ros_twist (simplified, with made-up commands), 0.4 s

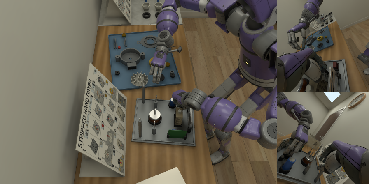R 481 -121 132, 41 40 -82, 58 58 57, 12, tips 15 34 125, 24 60 125, 7 60 126, -10 40 66. L 425 27 65, -5 -2 -100, 2 100 -2, 10, tips 15 -33 124, 23 -58 125, 6 -57 125, -10 -43 56. Base. Camera 905 560 1027, -27 -57 -78, -90 44 -1

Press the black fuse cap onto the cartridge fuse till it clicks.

right_twist: {linear: {x: 0.000, y: 0.000, z: 0.000}, angular: {x: 0.00, y: 0.00, z: 0.00}}
right_gripper: {position: 0.012}
right_thumb: {thumb_x: 0.000, thumb_y: 0.000, thumb_z: 0.000}
right_index: {index_x: 0.000, index_y: 0.000, index_z: 0.000}
right_middle: {middle_x: 0.000, middle_y: 0.000, middle_z: 0.000}
right_ring: {ring_x: 0.000, ring_y: 0.000, ring_z: 0.000}
left_twist: {linear: {x: -0.001, y: 0.000, z: -0.011}, angular: {x: 0.00, y: 0.00, z: 0.00}}
left_gripper: {position: 0.000}
left_thumb: {thumb_x: 0.000, thumb_y: 0.000, thumb_z: 0.000}
left_index: {index_x: 0.000, index_y: 0.000, index_z: 0.000}
left_middle: {middle_x: 0.000, middle_y: 0.000, middle_z: 0.000}
left_ring: {ring_x: 0.000, ring_y: 0.000, ring_z: 0.000}
cmd_vel: {linear: {x: 0.000, y: 0.000}, angular: {z: 0.000}}
